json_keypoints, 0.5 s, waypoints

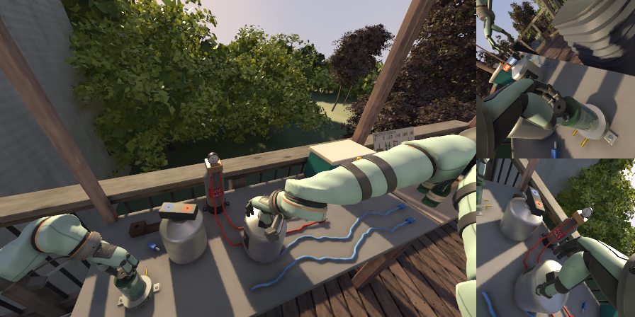R 381 -142 272, 0 0 -100, 93 36 0, 63, tips 12 1 104, 20 77 105, 5 77 106. L 388 246 149, 0 0 -100, 12 99 0, 19, tips 16 -23 104, 23 -55 105, 7 -53 104. Base. Camera 115 -19 667, 83 -19 -53, -21 -98 1
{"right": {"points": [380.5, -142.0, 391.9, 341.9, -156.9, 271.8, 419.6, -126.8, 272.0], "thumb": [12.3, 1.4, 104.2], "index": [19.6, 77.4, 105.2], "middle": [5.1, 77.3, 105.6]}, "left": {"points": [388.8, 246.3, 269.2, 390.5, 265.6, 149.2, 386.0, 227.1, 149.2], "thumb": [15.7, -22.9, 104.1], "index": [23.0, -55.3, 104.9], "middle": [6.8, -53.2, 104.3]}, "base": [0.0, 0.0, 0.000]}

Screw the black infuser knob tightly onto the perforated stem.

{"right": {"points": [379.0, -142.6, 392.4, 340.5, -157.5, 272.3, 418.1, -127.3, 272.5], "thumb": [12.3, 1.6, 104.2], "index": [19.6, 77.2, 105.3]}, "left": {"points": [385.7, 244.1, 269.9, 394.8, 250.0, 149.8, 374.2, 238.3, 150.0], "thumb": [16.8, -60.7, 84.2], "index": [17.2, -35.4, 97.0], "middle": [4.5, -36.3, 96.0]}, "base": [-0.2, 0.1, 0.000]}
